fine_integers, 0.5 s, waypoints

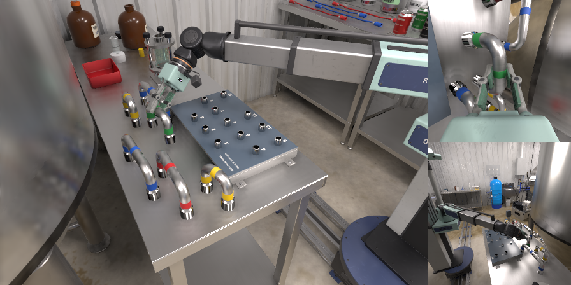R 727 -538 102, 72 27 -63, 63 11 77, 23. Base. Camera 910 164 556, -36 -68 -64, -87 49 -2
72661,-53787,10166,15440,19609,10066,2334,0,0,0

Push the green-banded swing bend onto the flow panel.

72331,-53810,18770,15569,19440,10016,0,-2,19,0
